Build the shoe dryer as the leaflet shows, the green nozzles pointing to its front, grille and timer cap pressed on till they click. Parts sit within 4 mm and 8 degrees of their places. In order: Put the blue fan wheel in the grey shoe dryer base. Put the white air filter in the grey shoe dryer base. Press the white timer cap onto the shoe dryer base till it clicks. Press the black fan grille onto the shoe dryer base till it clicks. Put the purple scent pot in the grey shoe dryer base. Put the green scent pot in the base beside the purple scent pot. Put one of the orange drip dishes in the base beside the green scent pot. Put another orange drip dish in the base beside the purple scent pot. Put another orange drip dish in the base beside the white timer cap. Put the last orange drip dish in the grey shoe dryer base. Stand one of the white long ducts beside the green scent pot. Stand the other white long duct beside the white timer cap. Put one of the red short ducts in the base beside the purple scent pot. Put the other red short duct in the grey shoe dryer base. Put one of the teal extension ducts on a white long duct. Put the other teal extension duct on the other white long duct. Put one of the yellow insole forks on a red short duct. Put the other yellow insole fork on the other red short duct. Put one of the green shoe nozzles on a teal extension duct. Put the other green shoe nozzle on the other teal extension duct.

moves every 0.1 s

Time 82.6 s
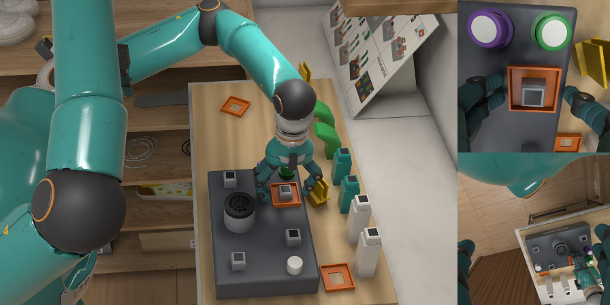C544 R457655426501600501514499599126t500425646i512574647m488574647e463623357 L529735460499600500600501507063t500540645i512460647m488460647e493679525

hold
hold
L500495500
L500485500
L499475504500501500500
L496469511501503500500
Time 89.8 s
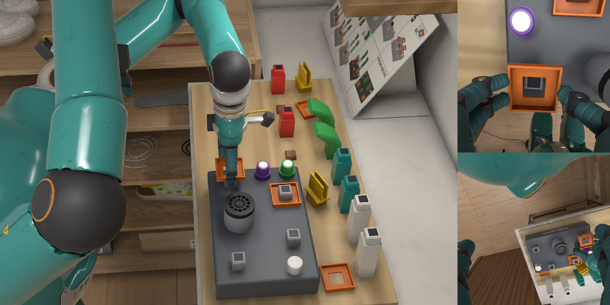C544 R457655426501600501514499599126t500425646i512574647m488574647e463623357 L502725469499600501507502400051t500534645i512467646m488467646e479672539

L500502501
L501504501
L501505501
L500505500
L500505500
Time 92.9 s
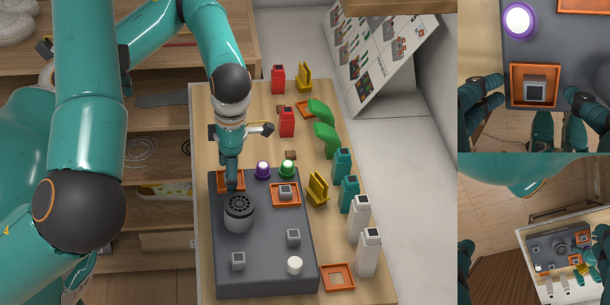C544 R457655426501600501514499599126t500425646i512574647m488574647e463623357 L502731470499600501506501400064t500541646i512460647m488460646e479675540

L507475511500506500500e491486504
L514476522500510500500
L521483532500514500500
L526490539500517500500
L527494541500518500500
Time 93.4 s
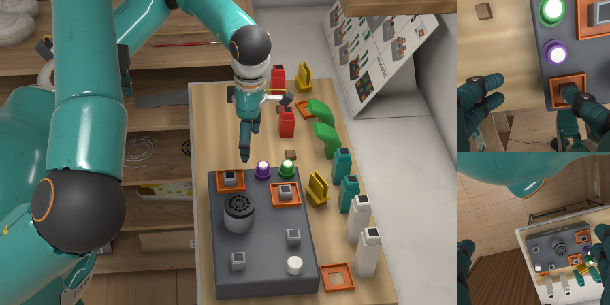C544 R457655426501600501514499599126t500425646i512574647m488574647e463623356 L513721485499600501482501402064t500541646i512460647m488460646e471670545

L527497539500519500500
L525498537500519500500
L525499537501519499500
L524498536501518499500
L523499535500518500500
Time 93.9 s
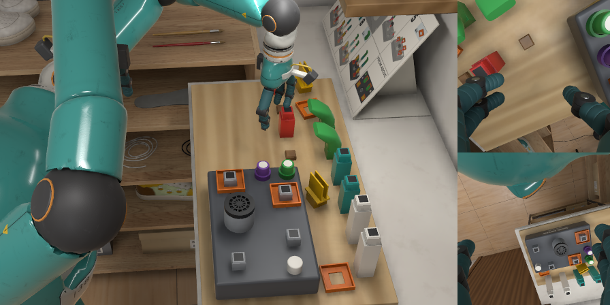C544 R457655426501600501514499599126t500425646i512574647m488574647e463623356 L525720504499600501452500412064t500541646i512460647m488460646e466670548

L524499535500519499500
L524500535501519499500
L524501535501519499500
L524503535500519499500e506502496
L525506536500519500500
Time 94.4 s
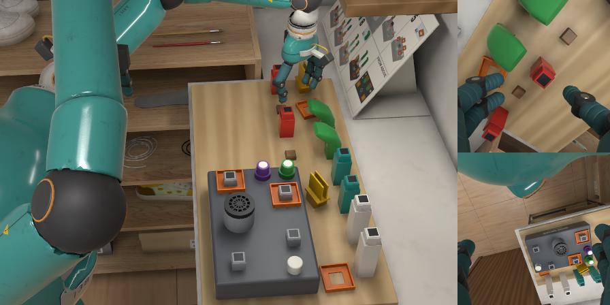C544 R457655426501600501514499599126t500425646i512574647m488574647e463623357 L540721525499600500422500437064t500541646i512460647m488460646e468672547

L525511536501518500500
L523519534501518499500
L520527531501517499500
L515531522501515499500
L510531513501512499500
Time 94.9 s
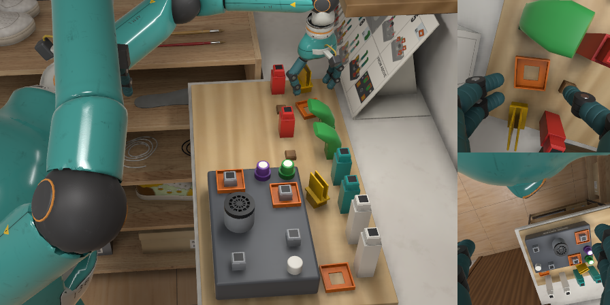C544 R457655426501600501514499599126t500425646i512574647m488574647e463623357 L550734541499600501407500464064t500541646i512460647m488460646e475678543

L505527507500509499500
L502520503500506500500
L501511501500503500500
hold
hold
hold
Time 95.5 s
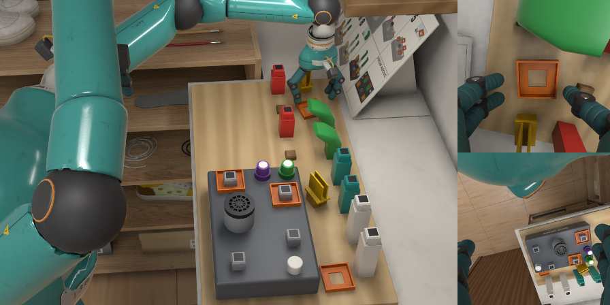C544 R457655426501600501514499599126t500425646i512574647m488574647e463623357 L551741542500600501404500471064t500541646i512460647m488460646e476682543

L499506500500499500500t500502500i500498500m500499500
L498512500500498500500
L498515500500498500500t500501500i500499500
L499513501499498499500
L500512500
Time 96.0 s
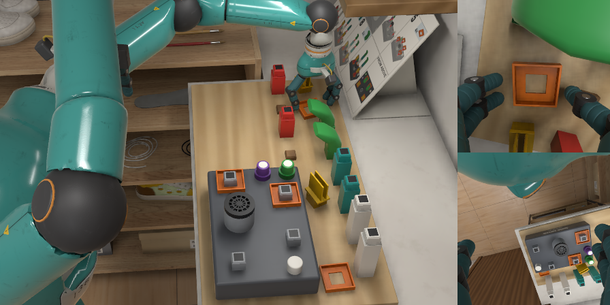C544 R457655426501600501514499599126t500425646i512574647m488574647e463623357 L550746542500600501405500469067t500543646i512459647m488459646e476683544

L500508500500499500500
L500505500
hold
hold
hold
Lt500495500i500505500m500505500
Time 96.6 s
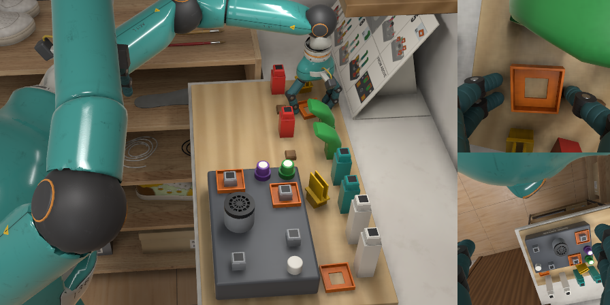C544 R457655426501600501514499599126t500425646i512574647m488574647e463623357 L550749542500600500405500468067t500542646i512459647m488459646e476684544

hold
Lt500495500i500505500m500505500
Lt500495500i500505500m500505500
Lt500495500i500505500m500505500
Lt500495500i500505500m500505500
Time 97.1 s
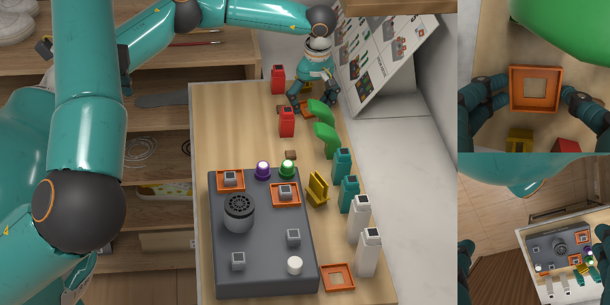C544 R457655426501600501514499599126t500425646i512574647m488574647e463623357 L550749542500600500405500468055t500537646i512466647m488466647e476684544

Lt500499500i500505500m500505500
Lt500496499i500502499m500502499
Lt500489498i500506499m500506499
Lt500482496i500511498m500511498
L500495500t500482496i500512498m500512498
L500487500t500482496i500514497m500514497
L500477500
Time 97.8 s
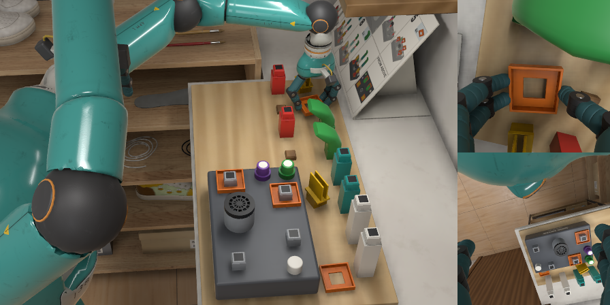C544 R457655426501600501514499599126t500425646i512574647m488574647e463623357 L550746542500600500405500468051t500535645i512467646m488467646e476683544

L500469500500501500500
L499461500500502500500
L499454500500502500500
L500449500500502500500
L500447499500502500500
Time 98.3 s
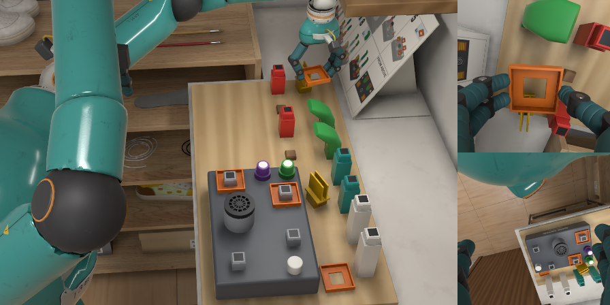C544 R457655426501600501514499599126t500425646i512574647m488574647e463623357 L550721542501600500404500471051t500535645i512467646m488467646e476676543

L499447495500502500500
L498448490500502500500
L496452482501503501500
L495459471501503501500e506482491
Re500499499 L493470461500503500500e501482494
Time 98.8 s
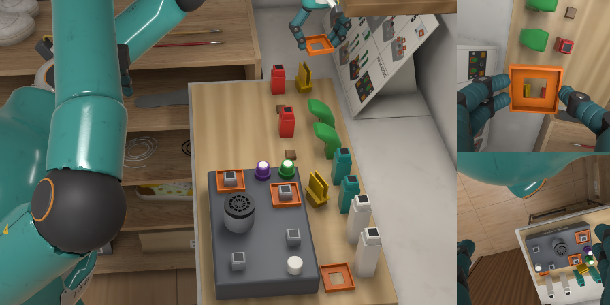C544 R457655426501600501514499599126t500425646i512574647m488574647e463623357 L549695532501600500403501475051t500535645i512467646m488467646e479667537

L491483453500503500500e498489497
L491497449500502501500e499493497
L491506448499502501500e501495497
L491511448499503500500
L491516448499503500500
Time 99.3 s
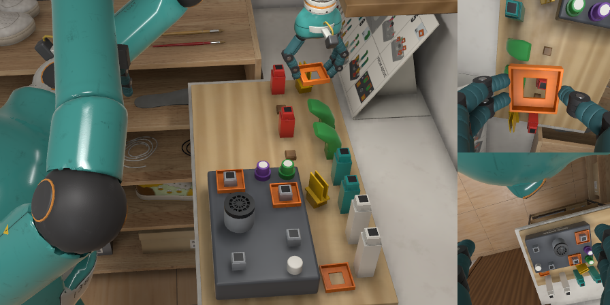C544 R457655426501600501514499599126t500425646i512574647m488574647e463623357 L543696504501600501402501480051t500535645i512467646m488467646e480663536

L491516449499503501500
L491517449500503501500
L491515449500503500500
L491515449499503500500
L491516449499502500500
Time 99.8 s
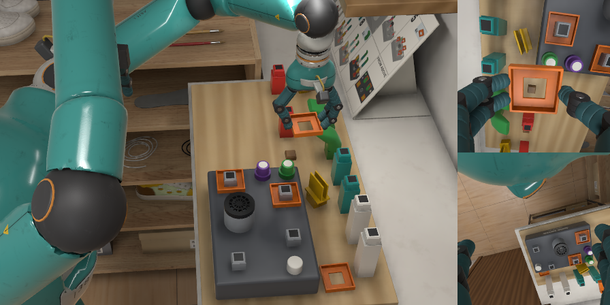C544 R457655426501600501514499599126t500425646i512574647m488574647e463623357 L538705476500600501401500486051t500535645i512467646m488467646e487666529

L492516450499502500500e518503478
L492516450499503500500e518503476
L491516449500503500500e519504472
L491517450500502500500
L492518452499502500500
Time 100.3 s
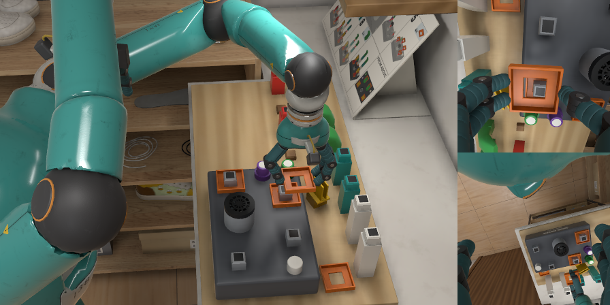C544 R457655426501600501514499599126t500425646i512574647m488574647e463623357 L533714448500600501400501490051t500535645i512467646m488467646e498668514

L493520459499502500500
L494520467
L496520476500501500500
L498519485
L499514493499501500500
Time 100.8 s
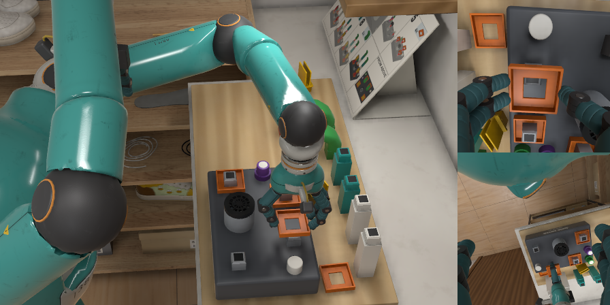C544 R457655426501600501514499599126t500425646i512574647m488574647e463623357 L531724434500600501400500492051t500535645i512467646m488467646e503674503

hold
hold
hold
L500500500
L501501499
L502503498500500498500
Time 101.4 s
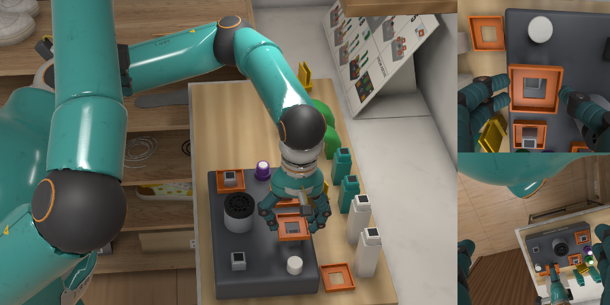C544 R457655426501600501514499599126t500425646i512574647m488574647e463623357 L531726433500600500400500493051t500535645i512467646m488467646e503675503

L503505498
L502505499
L500505499
L500505499
L500505500
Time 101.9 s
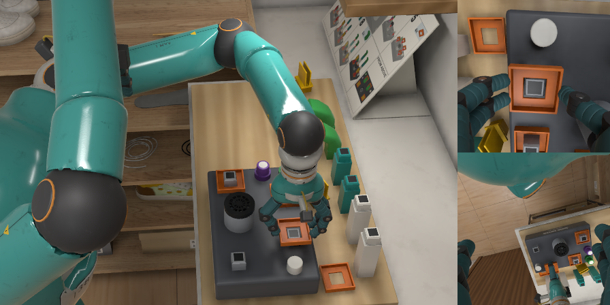C544 R457655426501600501514499599126t500425646i512574647m488574647e463623357 L531729433502600500400502493051t500535645i512467646m488467646e504676502

L500505500
L500505500
L500506500
L500506500
L500507500
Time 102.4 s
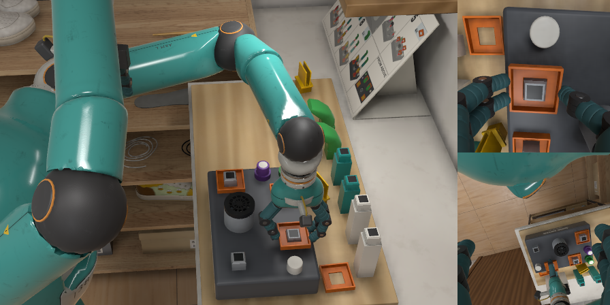C544 R457655426501600501514499599126t500425646i512574647m488574647e463623357 L531732433502600500400502493051t500535645i512467646m488467646e504678503

L500507500
L500506500
L500505500
hold
hold
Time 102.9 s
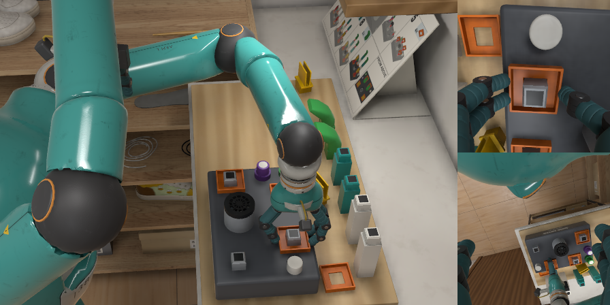C544 R457655426501600501514499599126t500425646i512574647m488574647e463623357 L531735433502600500400502493051t500535645i512467646m488467646e504679503

hold
Lt500491499i500507499m500507499
Lt500501500i500501500m500501500
Lt500501500i500498500m500498500
Lt500502500i500497500m500497500
Lt500503500i500496500m500496500
Lt500505500i500494500m500494500
Lt500505500
Lt500503500
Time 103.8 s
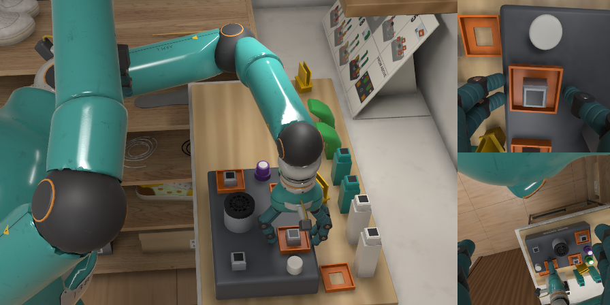C544 R457655426501600501514499599126t500425646i512574647m488574647e463623357 L531735433502600500400502493063t500541645i512461647m488461646e504679503

Lt500501500
Lt500499500
L500495500
L500487500500499500500
L500486499500498500500
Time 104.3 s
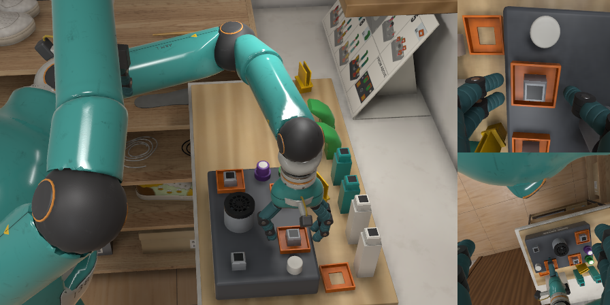C544 R457655426501600501514499599126t500425646i512574647m488574647e463623357 L531731433502600500400502492065t500542645i512460647m488460646e504678503

L500493499
hold
hold
L500495496500494500500t500508500i500492500m500492500
L499491491500488500500t500517500i500483500m500483500
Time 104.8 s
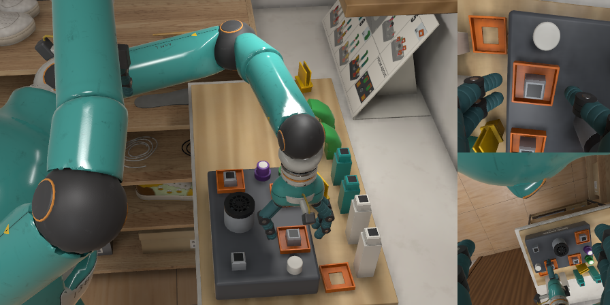C544 R457655426501600501514499599126t500425646i512574647m488574647e463623357 L531729432502600500401502488068t500543645i512458647m488458646e504677502

L499493486499485500500t500524500i500477500m500477500e502492489
L500497484499484500500t500519500i500480500m500480500
L500499484500483501500t500512500
L501501484500482501500
L503501485500482500500
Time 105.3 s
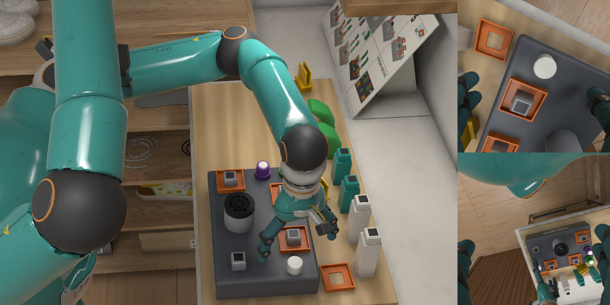C544 R457655426501600501514499599126t500425646i512574647m488574647e463623357 L531728423501600500411501455118t500568646i512433647m488433647e506674494

L505502486499482500500
L507503489499482500500
L509503490500482500500
L511503492500483500500
L512504494500483500500
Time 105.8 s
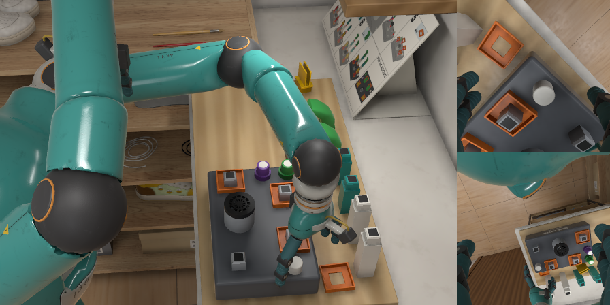C544 R457655426501600501514499599126t500425646i512574647m488574647e463623357 L536729417501600500432501427119t500569646i512433647m488433647e507675487

L513504495499483500500
L513503496499483500500
L513504498500482500500
L513504498500482500500
L514505498500482500500
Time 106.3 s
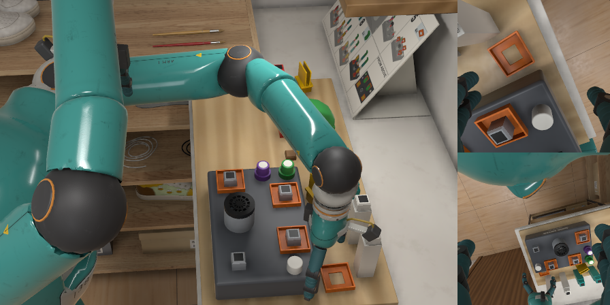C544 R457655426501600501514499599126t500425646i512574647m488574647e463623357 L543732416501600500460501408119t500569646i512433647m488433647e507676482

L514505498500483500500
L514506499499483500500
L513508499499483500500
L512510499500483500500
L511511499500483500500
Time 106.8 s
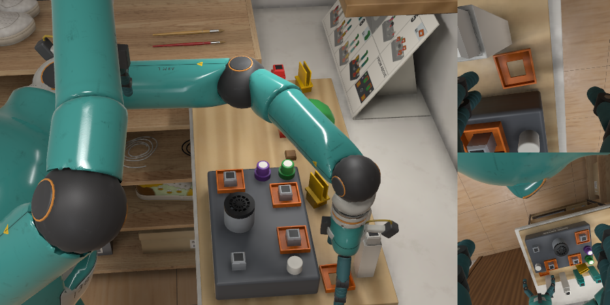C544 R457655426501600501514499599126t500425646i512574647m488574647e463623357 L550736415500600500492500400119t500569646i512433647m488433647e507679476

L508512499500486500500
L506512500500488500500
L503511500500490500500
L501509500500493500500
L501504500500496500500
